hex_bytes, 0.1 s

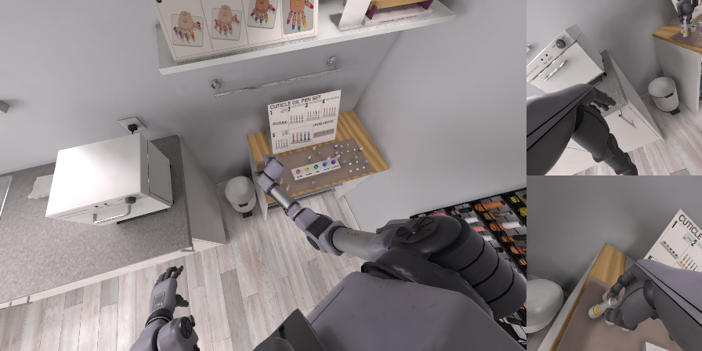R 24 874 424, 0 100 0, -12 0 99, 4, tips 14 32 124, 21 58 125, 5 43 72, -11 40 64, -27 38 58. L -290 731 -113, 0 100 0, 41 0 -91, 96, tips 15 12 123, 26 -105 124, 5 -106 125, -16 -106 122, -40 -102 103. Base. Camera 960, 0 92 40, 100 0 0

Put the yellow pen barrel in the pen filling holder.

800800800800800800FFF8077EA81480080A8168008017EA7FF8087EA800800800800800800800800800000800800800800800800800800800800800800800800800800800800
